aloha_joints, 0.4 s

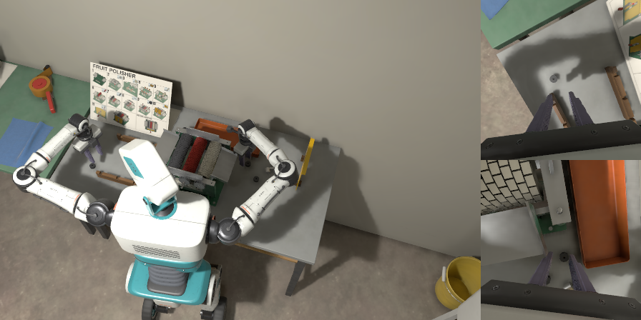R joints 103 39 -113 85 -78 77 -20, 528 -239 55, 0 0 -100, 88 -47 0, 41. L joints 128 78 -125 104 -82 90 88, 403 435 109, 0 -1 -100, 90 -44 0, 41. Torso joints 351. Base. Camera -559 -346 1832, 52 6 -85, 15 -99 2
[2.229, 1.361, -2.185, 1.820, -1.431, 1.568, 1.536, 0.32, 1.803, 0.680, -1.964, 1.478, -1.365, 1.348, -0.341, 0.32, 0.351, 0.000, 0.000, 0.000]

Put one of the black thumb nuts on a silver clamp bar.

[2.126, 1.406, -2.176, 1.744, -1.491, 1.502, 1.681, 0.32, 1.802, 0.679, -1.964, 1.477, -1.365, 1.347, -0.341, 0.32, 0.351, 0.000, 0.000, 0.000]
